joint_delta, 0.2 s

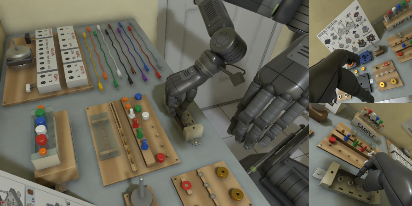R joints 121 53 -116 125 -129 76 -84, 512 -231 35, 9 -3 -100, 95 -29 10, 0, tips 15 40 124, 16 54 125, 6 45 62, -10 42 56, -22 42 51. L joints 115 17 -70 93 -111 103 -110, 531 12 240, 0 0 -100, -100 0 0, 96, tips 15 12 123, 21 -106 124, 4 -106 125, -13 -107 122, -28 -104 102. Torso joints 175. Camera 825 158 517, -39 -63 -67, -86 51 2

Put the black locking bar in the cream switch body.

R498499499498500498500501t501507498i501493497m500500500r500500500l501500500
